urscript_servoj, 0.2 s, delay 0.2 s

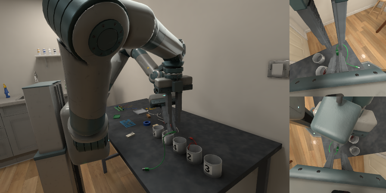R joints -5 137 29 124 -38 76 138, 386 -291 257, 0 6 -100, 100 -7 0, 23. L joints 147 -6 -120 108 2 20 133, 386 -273 201, -5 -61 -79, -100 9 0, 10. Torso joints 523. Base. Camera 133 -792 488, 27 94 -23, 95 -29 -8
servoj([-0.0862, 2.3838, 0.5140, 2.1684, -0.6672, 1.3334, 2.4023]) # right
rq_move(210) # right
servoj([2.5653, -0.1133, -2.0972, 1.8813, 0.0328, 0.3499, 2.3254]) # left
rq_move(236) # left
set_torso([0.523])
set_base([0.000, 0.000, 0.0000])

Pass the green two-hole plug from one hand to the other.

servoj([-0.0837, 2.3825, 0.5113, 2.1703, -0.6652, 1.3291, 2.4095]) # right
servoj([2.5712, -0.1164, -2.0986, 1.8835, 0.0364, 0.3410, 2.3312]) # left
rq_move(255) # left
set_base([0.000, 0.000, -0.0002])
